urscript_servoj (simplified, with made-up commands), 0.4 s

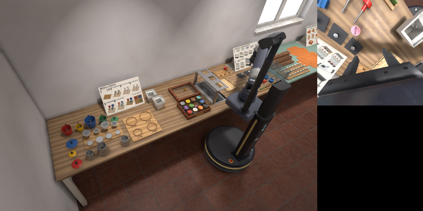R joints 50 51 67 0 61 -108, 412 -420 225, 0 0 -100, -85 53 0, 72. Torso joints 589. Base. Camera -749 1422 1510, 61 -34 -72, -47 -88 1
servoj([0.8725, 0.8957, 1.1731, -0.0039, 1.0685, -1.8842])
rq_move(89)
set_torso([0.589])
set_base([0.000, 0.000, 0.0000])

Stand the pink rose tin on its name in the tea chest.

servoj([0.9556, 1.1632, 0.8493, -0.0077, 1.1227, -1.9831])
